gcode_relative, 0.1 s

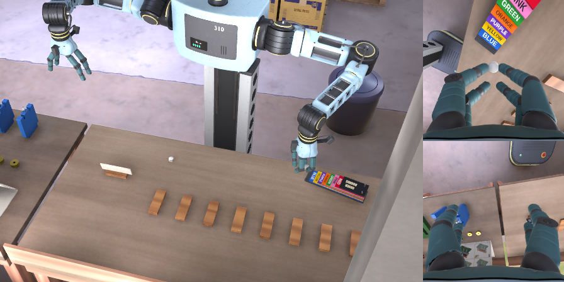R 388 -413 265, 0 0 -100, 0 100 0, 112, tips 19 -66 131, 19 66 131, -19 66 131, -19 -66 131. L 336 424 79, 1 -1 -100, 84 54 0, 14, tips 19 15 131, 19 -15 130, -19 -13 130, -19 13 130. Base. Camera 1492 582 1352, -64 -27 -72, -39 92 0

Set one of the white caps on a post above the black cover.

T2 G91 G1 X-2.2 Y23.7 Z0.0 A0.0 B0.0 C0.0 S10.4
